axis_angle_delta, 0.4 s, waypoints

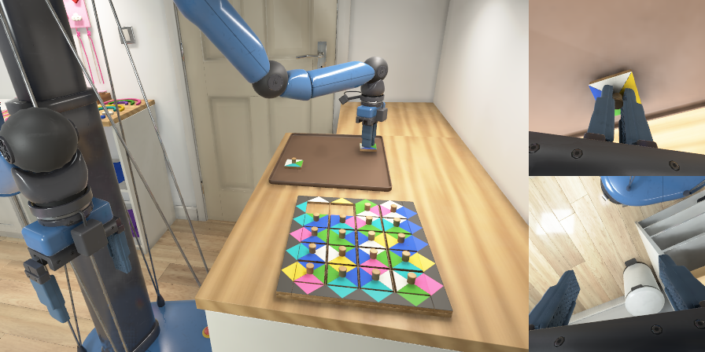R 258 -239 84, 0 0 -100, 0 100 0, 94. L 448 608 32, 0 0 -100, 22 97 0, 12. Base. Camera 672 -436 430, -46 77 -44, 87 48 -5

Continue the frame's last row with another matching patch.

right position: 0.0 0.0 -0.1
left position: 0.6 -3.1 3.0; rotation: 0.65 -0.03 -0.76 0.3; gripper: 0.7
base: 0.0 0.0 0.0
